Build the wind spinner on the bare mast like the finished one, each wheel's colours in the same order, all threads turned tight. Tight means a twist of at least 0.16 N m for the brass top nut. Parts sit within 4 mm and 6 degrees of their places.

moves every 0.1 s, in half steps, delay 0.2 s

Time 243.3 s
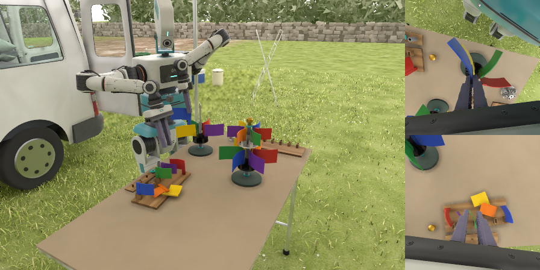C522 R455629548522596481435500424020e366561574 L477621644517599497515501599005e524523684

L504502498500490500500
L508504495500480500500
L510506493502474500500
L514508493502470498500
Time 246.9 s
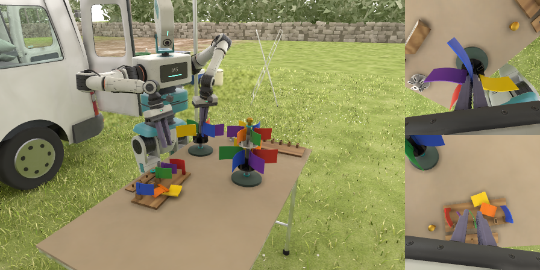C522 R455629548522596481435500424020e366560574 L495636636490597523407499463005e525529679

hold
L498504500502498498500
L498508500
L498510500
L500510500
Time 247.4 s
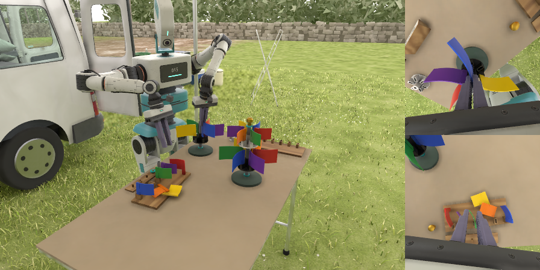C522 R455629548522596481435500424020e366560574 L495637636491597524407501463005e524530678

L500510500
L500510500
L500512500
L500512502
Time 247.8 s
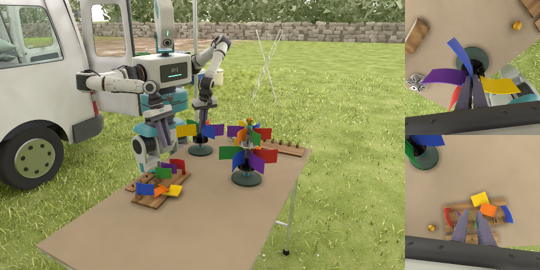C522 R455629548522596481435500424020e366560574 L495639636491597524407501463005e524531677

L500510502
L500510502
L500512502
L500512502
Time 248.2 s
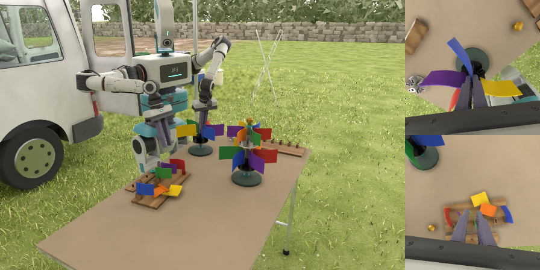C522 R455629548522596481435500424020e366560574 L495641636491597523407501463005e524532676

L500510500
L500508500
L500506502
hold
